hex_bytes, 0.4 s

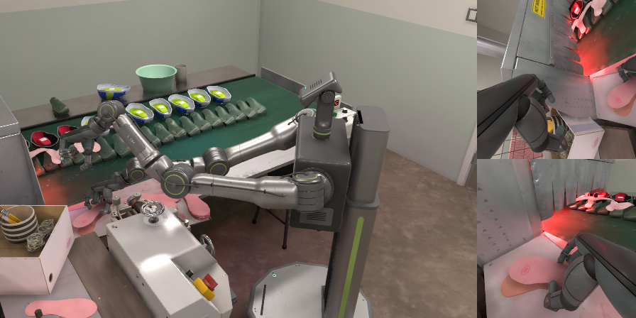R -556 1091 1401, -29 80 -53, -88 0 48, 28, tips 20 24 129, 20 86 130, 7 53 74, -12 51 66, -26 50 60. L -557 809 1292, -20 85 -49, 93 0 -38, 36, tips 17 -19 135, 18 -93 136, 7 -52 88, -12 -48 78, -25 -46 71. Camera 1113, 1 51 86, 100 -2 0

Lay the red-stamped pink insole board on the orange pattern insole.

7CB8BB41E800800800BA47F07F27F37F38218018007F086B8027D785F8037E2840800800800800800800AF9800800800800800800800800800800800800800800800
